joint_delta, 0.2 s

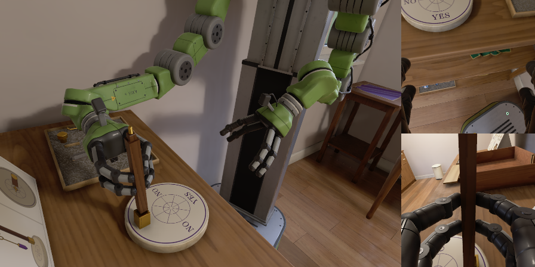R joints 2 21 23 46 108 -92 37, 653 23 142, 26 95 -15, 95 -28 -14, 9, tips 19 -12 146, 18 13 146, -18 13 146, -18 -13 146. L joints -3 -48 24 135 48 -87 88, 361 89 85, 57 -40 -72, -54 -84 5, 126, tips 18 74 147, 18 -74 147, -18 -74 147, -18 74 147. Torso joints 687. Camera 882 277 430, -74 -45 -49, -56 82 10

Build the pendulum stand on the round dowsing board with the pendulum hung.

R500502497496499500496491t500525485i500462476m500463477r500535479 L500501501499500499501500
